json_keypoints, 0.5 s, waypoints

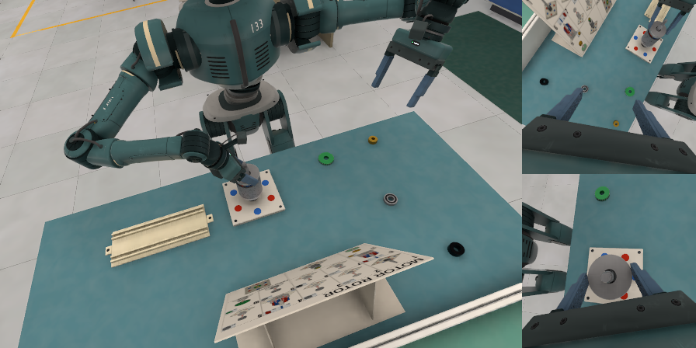R 351 -74 956, -13 49 -86, 96 26 0, 75. L 412 302 1158, 13 -40 -91, -95 -31 0, 90. Base. Camera 863 -107 1591, -61 9 -79, 28 95 -11
{"right": {"points": [367.4, -132.2, 1059.3, 305.9, -86.4, 955.6, 397.1, -61.4, 955.6]}, "left": {"points": [395.8, 350.3, 1267.2, 359.3, 285.1, 1158.3, 464.1, 319.3, 1158.6]}, "base": [0.0, 0.0, 0.000]}

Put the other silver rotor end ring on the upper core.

{"right": {"points": [366.9, -132.0, 1048.0, 310.4, -85.2, 944.0, 392.3, -62.5, 944.4]}, "left": {"points": [395.7, 350.5, 1266.9, 359.6, 284.7, 1158.4, 463.6, 318.7, 1158.4]}, "base": [-0.4, 0.1, 0.000]}
